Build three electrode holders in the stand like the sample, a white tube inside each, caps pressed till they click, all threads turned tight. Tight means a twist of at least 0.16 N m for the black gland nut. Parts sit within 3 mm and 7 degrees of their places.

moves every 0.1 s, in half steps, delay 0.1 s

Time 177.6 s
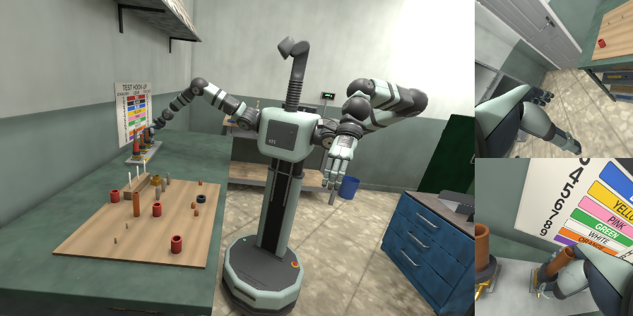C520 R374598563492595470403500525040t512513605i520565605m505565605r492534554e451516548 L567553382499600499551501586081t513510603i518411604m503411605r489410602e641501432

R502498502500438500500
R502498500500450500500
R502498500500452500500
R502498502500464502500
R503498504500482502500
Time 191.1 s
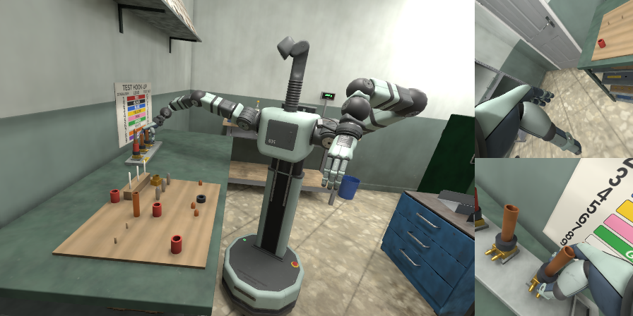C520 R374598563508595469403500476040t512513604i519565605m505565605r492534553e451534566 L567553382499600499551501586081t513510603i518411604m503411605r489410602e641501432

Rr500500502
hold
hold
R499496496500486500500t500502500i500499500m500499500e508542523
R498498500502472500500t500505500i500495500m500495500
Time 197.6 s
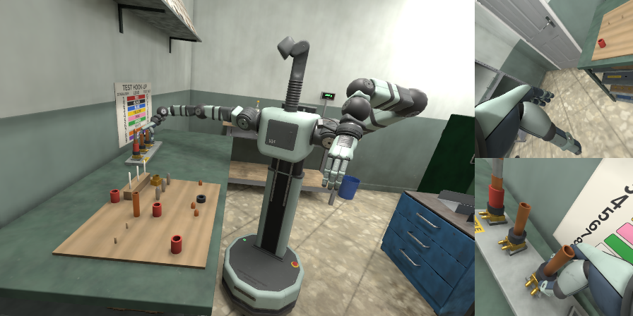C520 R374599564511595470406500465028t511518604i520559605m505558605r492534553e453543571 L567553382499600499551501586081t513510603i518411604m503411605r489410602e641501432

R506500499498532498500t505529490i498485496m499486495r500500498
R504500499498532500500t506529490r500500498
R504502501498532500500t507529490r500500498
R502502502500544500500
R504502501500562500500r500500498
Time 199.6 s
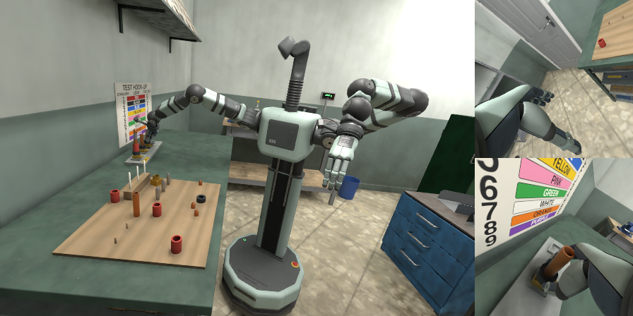C520 R375599563467594498495501600026t505520603i521557605m506560606r491536547e452519517 L567553382499600499551501586081t513510603i518411604m503411605r489410602e641501432

R502504500500496500500t509513497i498493498m499492497
R500502500500486498500t499500500i500501500m501500500
R502502500500482498500t500499500m501501500
R502500500500482498500i500501500
R502498500500486498500t501500500m500501500
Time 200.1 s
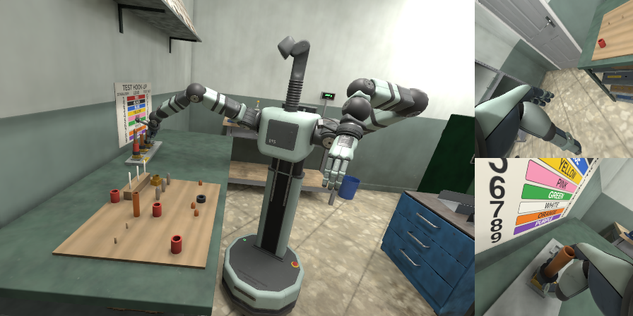C520 R375599563468594494483500599030t504518603i521560605m507561606r491536547e453518517 L567553382499600499551501586081t513510603i518411604m503411605r489410602e641501432

R502496500500490500500t500499500i500501500m500502500
R504490499t501495500i500505500m500505500r500500501
R506484501500498500500t505492501i499509500m499507500r500499504
R506462501t506494501i499507500m499505499r500497505e511482494
R504436501t505497501i499503500m499502499r500498506e519468492
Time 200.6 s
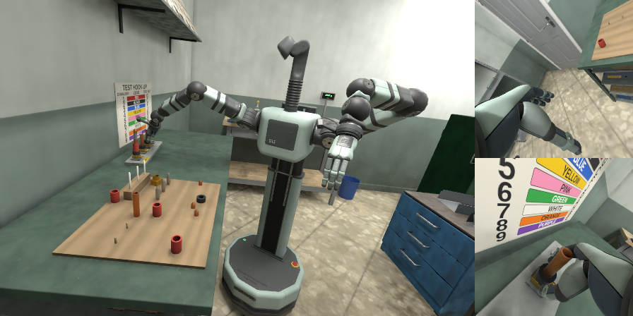C520 R375594563468595493478500598045t509511604i520568605m506568605r491534551e454515517 L567553382500600499551501586081t513510603i518411604m503411605r489410602e641501432

R507410497500496500500t503499501e527452493
R510398488500490498500t502500500r500500503
R522414463502472498500r500500502
R536450432503448493500
R546480408505430493500t501500500
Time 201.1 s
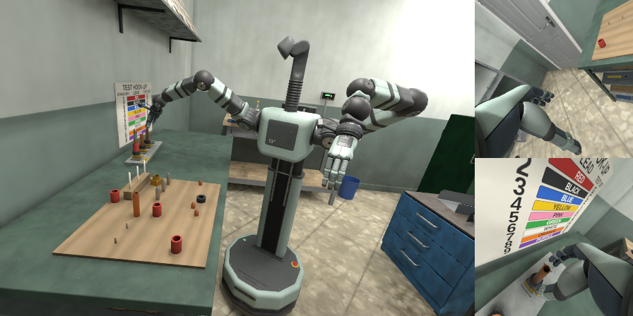C520 R379575555473595487458500591045t512511604i520568605m506568605r491534555e464500513 L567553382500600499551501586081t513510603i518411604m503411605r489410602e641501432

R546498400505426493500
R546504400505426493500
R546506400507424495500
R546506400507424497500e532486478
R548506399507424497500e527490479
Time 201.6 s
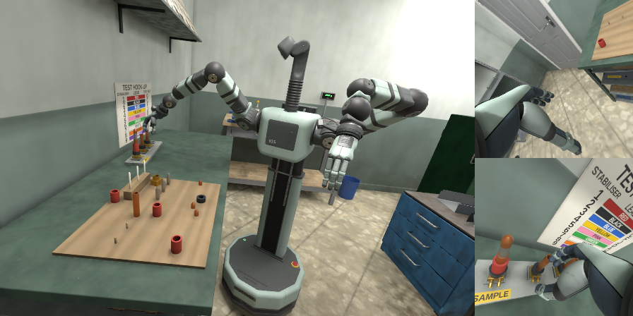C520 R392576528490597480410499543045t513511604i520568605m506568605r491534555e476493506 L567553382500600499551501586081t513510603i518411604m503411605r489410602e641501432

R548506397509424496500
R548506397510424498500
R548506397510424498500
R548506397508424500500
R548506397509424502500
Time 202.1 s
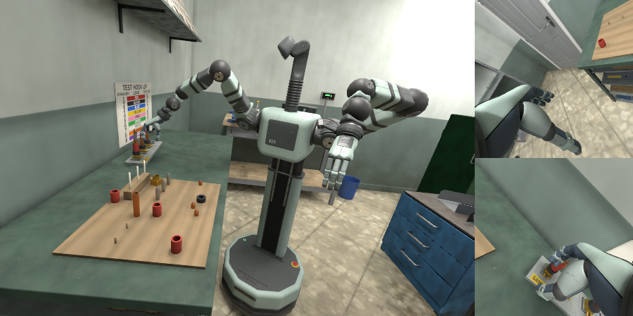C520 R405578500503599487403500475045t513511604i520568605m506568605r491534555e481491502 L567553382499600499551501586081t513510603i518411604m503411605r489410602e641501432

R548506397509424504500
R550506397507424505500
R550506399507424505500
R549508401507424507500
R550514399505424507500e493530471
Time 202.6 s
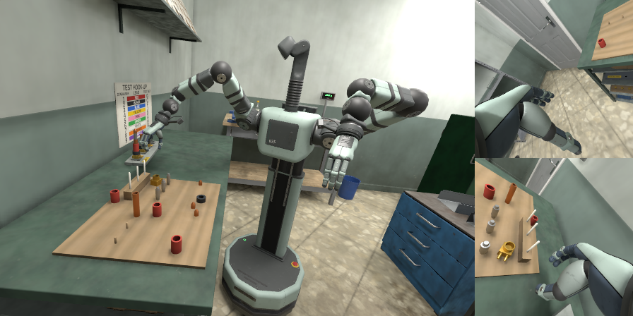C520 R417580473504600498442500419045t513511604i520568605m506568605r491534555e482494498 L567553382499600499551501586081t513510603i518411604m503411605r489410602e641501432

R544534410503434506500e484542466
R537562424503444506500
R523574451501462504500
R514570475498480502500
R505544495
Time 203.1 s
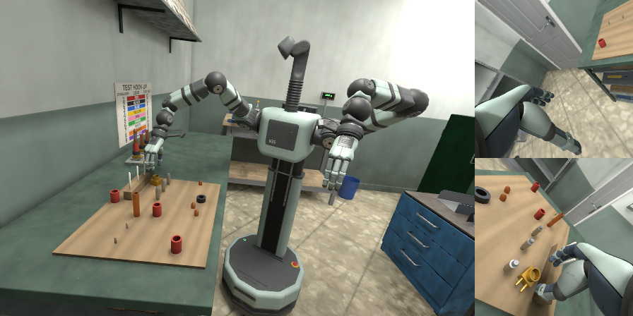C520 R425595456500600501481501402045t513511604i520568605m506568605r491534555e477506490 L567553382499600499551501586081t513510603i518411604m503411605r489410602e641501432

R502518502
R501502504500500500500
hold
hold
R502502502t500504500i500496500m500496500
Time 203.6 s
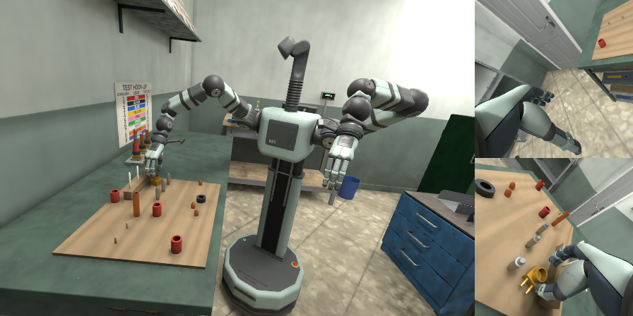C520 R425597456500600501482500402045t513511604i520568605m506568605r491534555e476507490 L567553382499600499551501586081t513510603i518411604m503411605r489410602e641501432

R503508504t500505500i500495500m500495500
R503516506500500498500t500505500i500495500
R503520504t500504500i500495500m500495500
R502520502t500504500i500495500m500495500
R500514502t500504500i500495500m500495500
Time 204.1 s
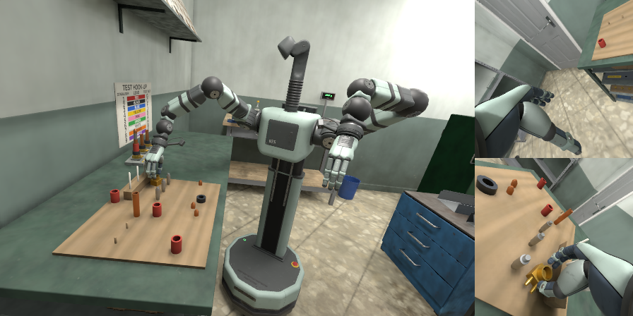C520 R426602456501600501482501402031t513517604i520560605m506561605r491534555e474510489 L567553382499600499551501586081t513510603i518411604m503411605r489410602e641501432

R500508502t500504500i500495500m500495500
Rt500504500i500495500m500495500
Rt500504500i500494500m500495500
Rt500504500i500500499m500495500
Rt500501500i500498500m500499500
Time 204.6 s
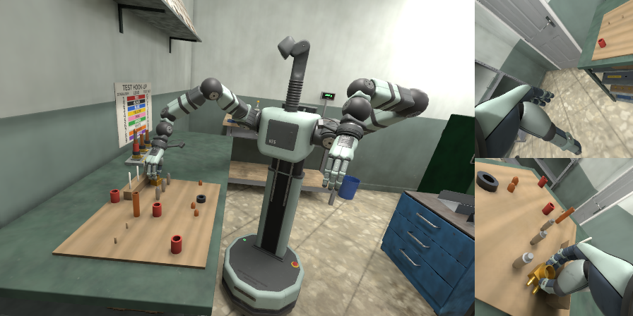C520 R426603456501600500482501402022t513521605i520556606m506555606r491534555e474510489 L567553382499600499551501586081t513510603i518411604m503411605r489410602e641501432

Rt500507499i499496499m499498499r500500499
Rt501512497i499492499m499495498r500500497
Rt501510497i499494498m500496498
Rt501511497i499493498m500494498
Ri499493498r500500498
Rr500500498
Rt501512497i499493498r500500498
Rm500494498r500501498
Rr500501498
